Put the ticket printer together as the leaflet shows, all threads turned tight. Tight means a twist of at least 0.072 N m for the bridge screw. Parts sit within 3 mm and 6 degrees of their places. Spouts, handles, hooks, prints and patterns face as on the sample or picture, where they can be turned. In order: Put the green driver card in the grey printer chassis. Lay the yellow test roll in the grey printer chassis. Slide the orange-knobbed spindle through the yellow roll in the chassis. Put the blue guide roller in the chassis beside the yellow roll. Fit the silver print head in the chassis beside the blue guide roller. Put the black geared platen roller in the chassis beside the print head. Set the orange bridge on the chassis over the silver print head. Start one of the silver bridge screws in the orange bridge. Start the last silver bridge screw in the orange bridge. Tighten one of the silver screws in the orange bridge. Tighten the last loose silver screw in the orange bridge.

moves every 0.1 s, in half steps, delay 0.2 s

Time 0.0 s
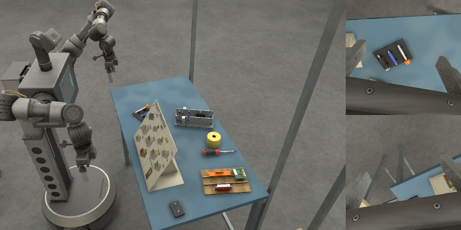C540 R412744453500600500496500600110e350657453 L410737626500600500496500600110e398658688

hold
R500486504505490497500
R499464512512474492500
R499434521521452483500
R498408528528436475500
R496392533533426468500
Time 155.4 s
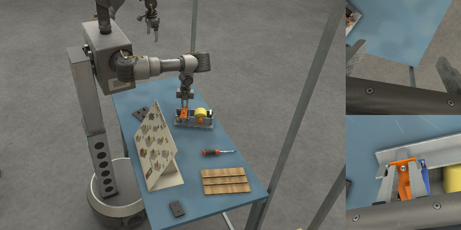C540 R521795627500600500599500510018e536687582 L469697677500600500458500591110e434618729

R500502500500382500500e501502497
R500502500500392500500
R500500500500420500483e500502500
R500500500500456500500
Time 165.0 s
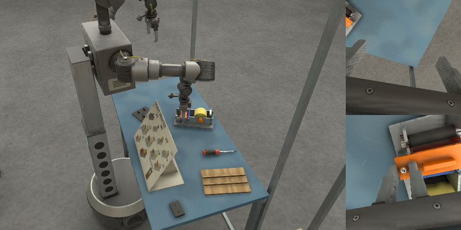C540 R518796603500600500512500599019e540687561 L469697676500600500458500591110e434618729

R500500500
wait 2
R500498500
R500496500500500500482
hold
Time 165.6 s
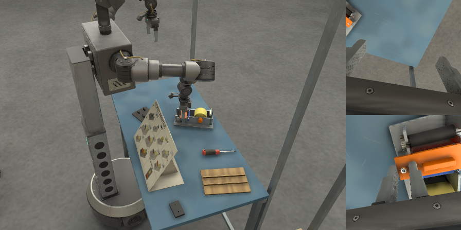C540 R518796603500600500512500599019e540687561 L469697677500600500458500591110e434618729

hold
hold
R500498500500506500500
R500498500500536500500e498514492
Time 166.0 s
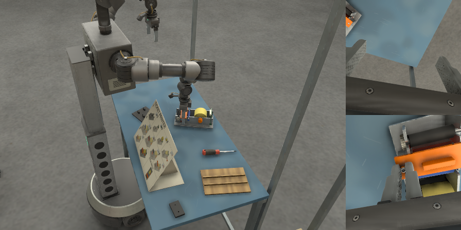C540 R518796603500600500512500599008e540686561 L469697677500600500458500591110e434618729

R500498500500572500500e498528479
R500498500500604500500
R500498500500622500500
R500498500500630500500
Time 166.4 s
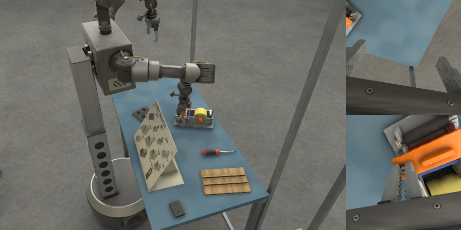C540 R518796603500600500549500587008e540690558 L469697677500600500458500591110e434618729

R500498500500632500500
R500498500500632500500
R500498500500632500500e499510494
R500498500500632500500
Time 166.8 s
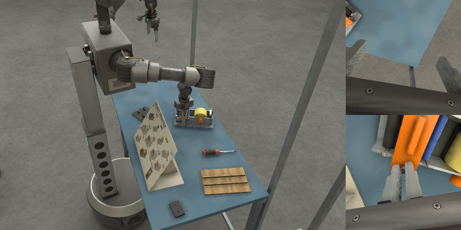C540 R518796603500600500598500520008e539694555 L469697677500600500458500591110e434618729

R500498500500632500500
R500498500500632500500
R500498500500632500500e499508494
R500498500501632502500e499500498
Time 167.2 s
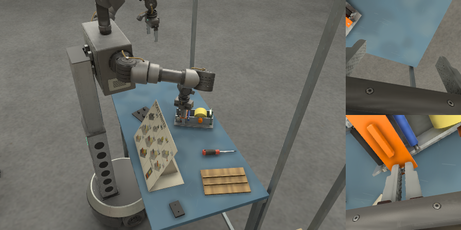C540 R518796603500600500578500438008e539697554 L469697677500600500458500591110e434618729

R500498500501632502500
R500498500500634500500
R500498500500632500500
R500498500500632500500e498512492
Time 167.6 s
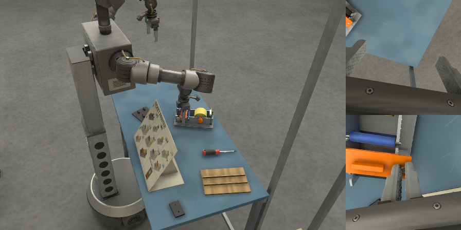C540 R518796603500600500502500400008e539699553 L469697677500600500458500591110e434618729

R500498500500630500500
R500498500500632500500
R500496500500632500500e497510495
R500496500500634500500e501498497
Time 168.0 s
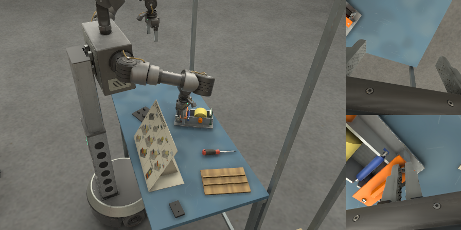C540 R518796603500600500426500433008e538702552 L469697677500600500458500591110e434618729

R500496500500632500500
R500496500500632500500e504488503
R500496500500630500500e504486503
R500496500500620500500
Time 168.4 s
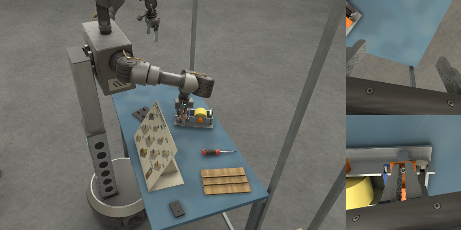C540 R518796603500600500401500514008e538702551 L469697677500600500458500591110e434618729

R500496500500602500500
R500496500500566500500
hold
hold
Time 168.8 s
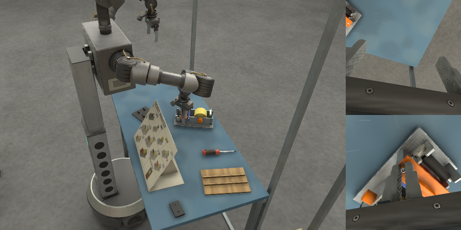C540 R518796603500600500431500573008e538702551 L469697677500600500458500591110e434618729

hold
hold
R500496500500500500510
R500496500500500500509
hold
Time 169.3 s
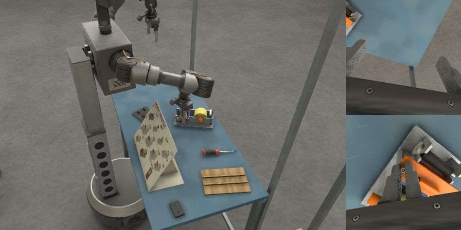C540 R518796603500600500433500575014e538702551 L469697677500600500458500591110e434618729

hold
R499500498500494500500
R499500498500464500500e504488503
R500498500500428500500
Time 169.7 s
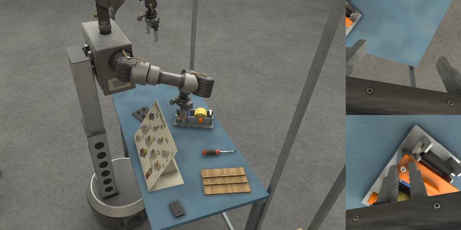C540 R518795603500600500433500574017e538702551 L469697677500600500458500591110e434618729

R498498501500396500500
R498498501500378500500
R500498500500370500500
R500498500500368500500e504482507
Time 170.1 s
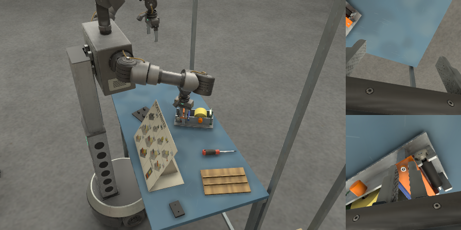C540 R518795603500600500403500523017e538700552 L469697677500600500458500591110e434618729

R500500500500368500500
R500500500500368500500
R500500500500368500500e503484510
R500500500500368500500
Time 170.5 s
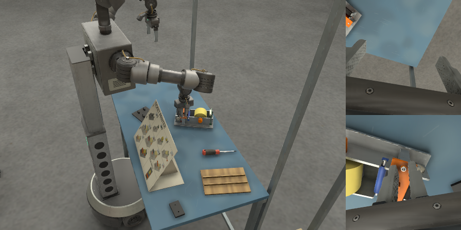C540 R518795603500600500419500441017e539697554 L469697677500600500458500591110e434618729

R499500498500368500500
R498498501500368500500e502484513
R499500498500368500500
R500498500502368499500
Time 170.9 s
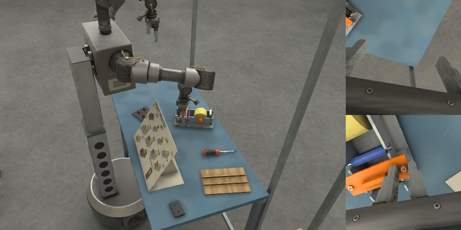C540 R518795603500600500493500400017e539694555 L469697677500600500458500591110e434618729

R500500500500370500500e502482513
R500500500500368500500
R500500500499368498500
R500500500500368500500e502480513
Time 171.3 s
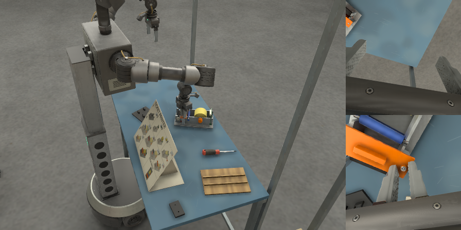C540 R518795603500600500572500431017e540691558 L469697676500600500458500591110e434618729

R500500500500368500500e500494504
R500498500500368500500
R499500498500368500500
R500500500500368500500
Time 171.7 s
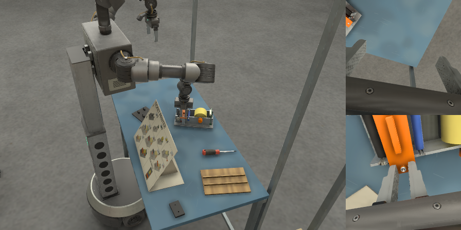C540 R518795603500600500599500510017e540689559 L469697677500600500458500591110e434618729

R500500500500368500500e499508494
R500500500500370500500
R500502500500380500500
R500502500500398500483
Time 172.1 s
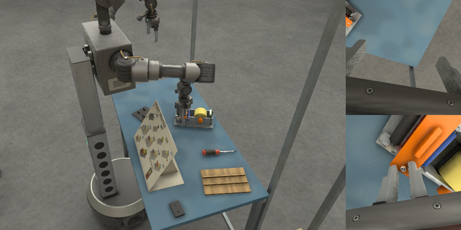C540 R518795603500600500557500582017e540689559 L469697677500600500458500591110e434618729

R500502500500436500500
hold
R500500500500494500500
R500500500500506500500
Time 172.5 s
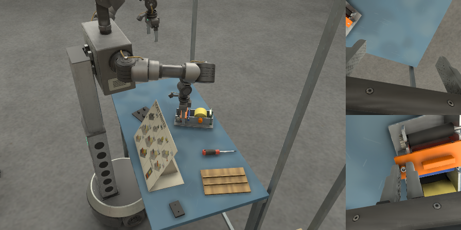C540 R518796603500600500512500599008e540688560 L469697677500600500458500591110e434618729

R500500500500536500500
R500500500500574500500
R500500500500606500500
R500500500500622500500
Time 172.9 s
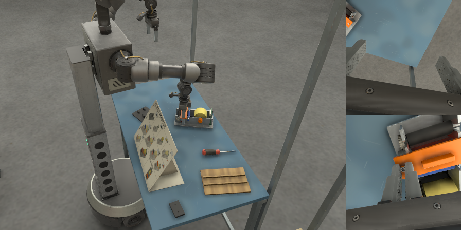C540 R518796603500600500533500594008e540689559 L469697677500600500458500591110e434618729

R500500500500630500500e499516489
R500500500500634500500
R500500500500634500500
R500500500500634500500e498514492
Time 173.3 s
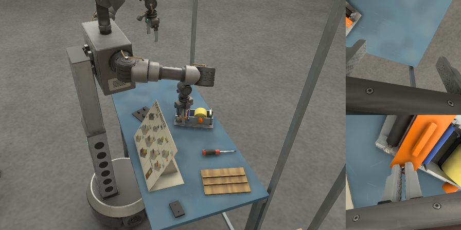C540 R518796603500600500592500539008e540693557 L469697677500600500458500591110e434618729

R500500500502634499500
R500500500502630499500
R500500500502602499500
R500500500500570500500
